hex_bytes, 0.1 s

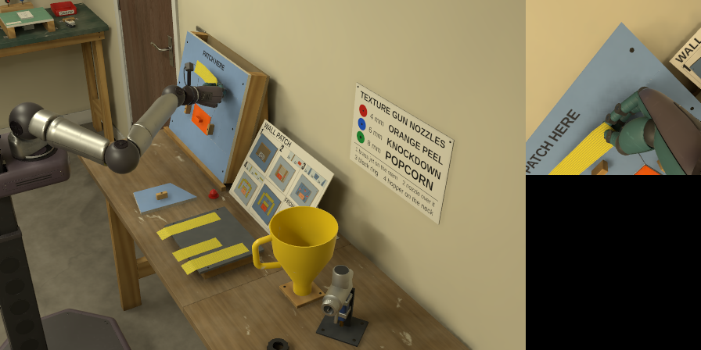R -162 988 2185, 7 19 98, 97 21 -11, 0, tips 15 40 124, 25 51 126, 7 52 123, -10 43 56, -22 42 51. Base. Camera 1334, 0 53 85, 100 -1 0

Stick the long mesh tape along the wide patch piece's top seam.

8027FD80A800800800FFF800800800800800800800800800800800800800800800800800800
